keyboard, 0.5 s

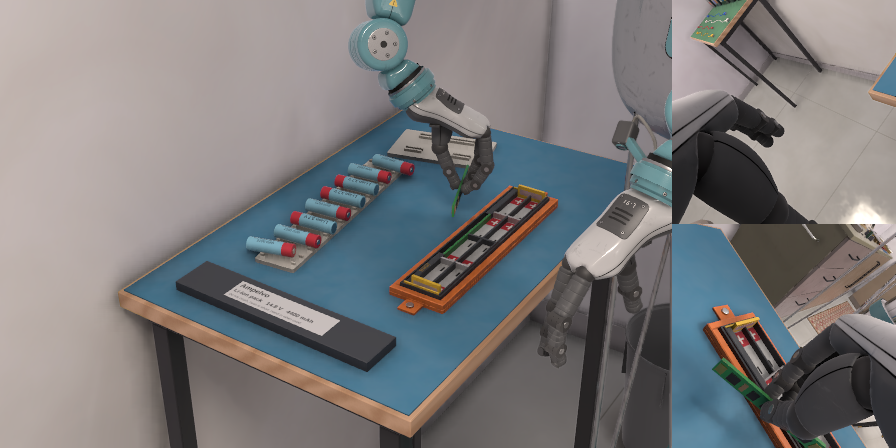R 150 674 1258, 4 100 -3, 97 -4 -26, 0, tips 15 39 124, 21 54 126, 4 54 125. L 229 602 821, 0 100 0, 80 0 60, 96, tips 15 12 123, 21 -106 124, 4 -106 125. Base. Camera 736, -2 51 86, 100 3 0

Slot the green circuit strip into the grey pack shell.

R> d1 f9 s52 e19 x1
